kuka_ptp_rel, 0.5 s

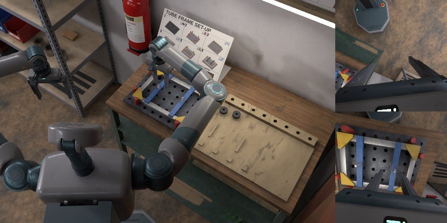R joints 83 37 -75 86 -97 100 -97, 683 -243 119, 0 0 -100, 58 81 0, 57. L joints 115 47 -102 116 -72 89 -113, 525 238 237, 0 0 -100, 0 100 0, 128. Torso joints 709. Base. Camera -451 -288 1510, 57 1 -82, -2 -100 -2

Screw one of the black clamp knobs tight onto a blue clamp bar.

R: PTP_REL {A1 -1.46, A2 15.56, A3 1.58, A4 7.08, A5 1.88, A6 -0.08, A7 -13.81}
L: PTP_REL {A1 -0.05, A2 0.08, A3 -0.02, A4 -0.06, A5 -0.03, A6 -0.01, A7 -0.13}
